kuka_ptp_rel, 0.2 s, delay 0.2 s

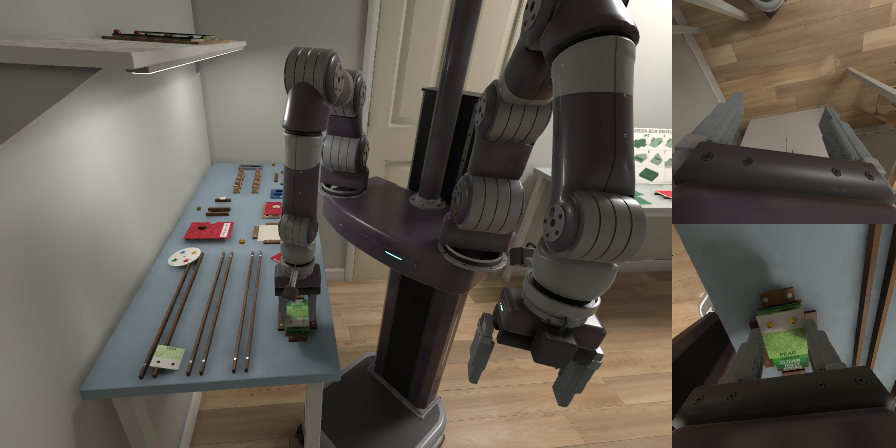R joints -29 24 39 111 -4 6 158, 310 -49 39, 0 -1 -100, 82 -57 1, 51. L joints 41 -2 23 121 0 37 -8, 272 373 219, 1 0 -100, -54 84 0, 94. Torso joints 719. Base. Camera 649 416 586, -60 -64 -48, -75 66 6

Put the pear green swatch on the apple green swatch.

R: PTP_REL {A1 -0.02, A2 0.40, A3 0.28, A4 -0.29, A5 -0.21, A6 -0.39, A7 0.23}
R: GRIP(45.1)
